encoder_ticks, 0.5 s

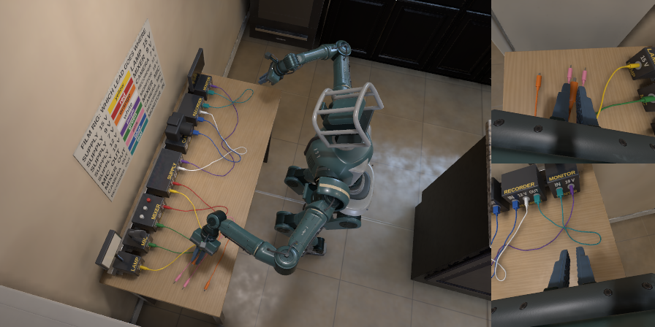R joints 113 82 -92 128 -102 79 48, 443 -333 981, 61 0 -79, -1 -100 0, 12. L joints 116 72 -120 96 -128 86 96, 494 563 905, 26 66 -70, 94 -35 1, 12. Torso joints 267. Base. Camera 239 851 2429, 10 -44 -89, -97 -25 2
3334,2982,1005,3503,891,2946,2589,12,3366,2866,679,3143,590,3026,3142,12,267,0,0,2048

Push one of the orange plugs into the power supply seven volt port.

3334,2982,1004,3503,890,2945,2588,12,3381,2803,721,3244,619,2993,3072,0,267,0,0,2048
